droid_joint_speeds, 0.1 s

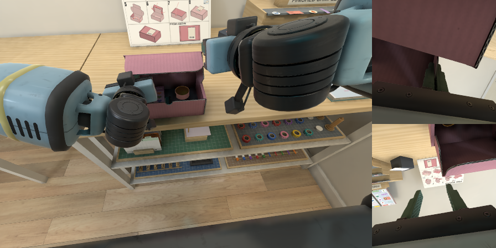R joints 158 37 -107 135 -141 83 101, 546 -118 1010, 94 5 -33, -8 100 -6, 52. L joints 140 24 -116 122 -164 94 120, 603 100 908, 98 9 -20, -11 99 -8, 2. Torso joints 269. Base. Camera 228 -8 1161, 59 -7 -80, -11 -99 0

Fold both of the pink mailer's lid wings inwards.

[-0.33, 0.30, 0.70, -0.48, 1.14, -0.68, -2.04, 0.52, -0.01, -0.01, -0.01, 0.00, -0.01, 0.01, 0.01, 1.00, 0.005, 0.000, 0.000, 0.00]
